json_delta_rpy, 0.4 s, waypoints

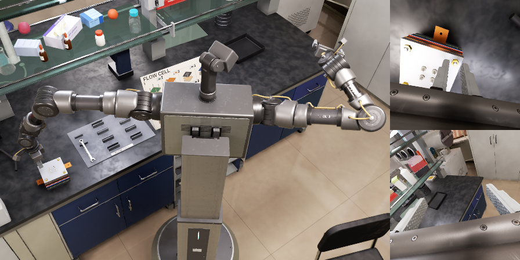R 404 -540 644, 93 -22 -29, -28 -94 -18, 110. L 84 806 100, 0 0 -100, 79 62 0, 22. Base. Camera -1045 56 1710, 65 -1 -76, 3 -100 3

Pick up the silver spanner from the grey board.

{"right": {"position": {"x": 0.2, "y": 0.0, "z": 0.0}}, "left": {"position": {"x": 4.7, "y": -7.6, "z": 7.2}, "rotation": {"roll": 0.0, "pitch": 0.0, "yaw": 34.9}}}
